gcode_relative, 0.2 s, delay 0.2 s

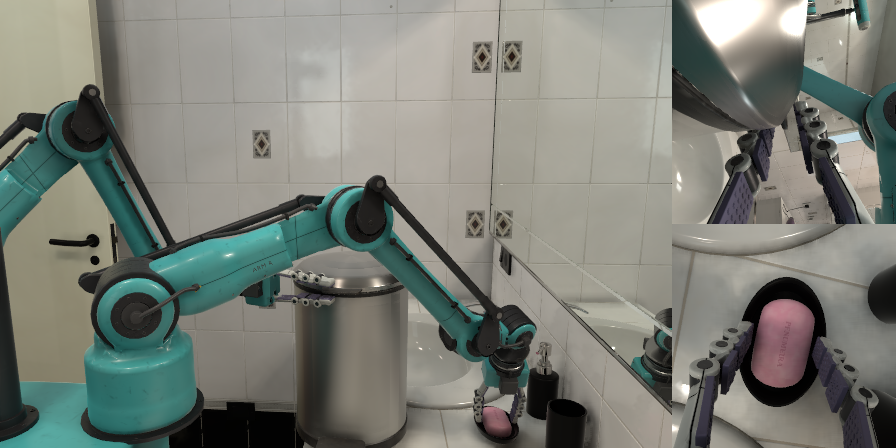R 415 -783 42, 37 0 -93, 0 -100 0, 62. L 291 -421 354, -31 -95 0, 0 -1 100, 22. Camera -649 -529 659, 98 9 -18, 9 -100 -1

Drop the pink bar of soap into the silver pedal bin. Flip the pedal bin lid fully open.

T1 G91 G1 X-0.4 Y0.3 Z-0.2 A0.0 B0.0 C0.0 S48.3
T2 G91 G1 X0.0 Y0.0 Z0.0 A-0.2 B0.0 C0.0 S0.0
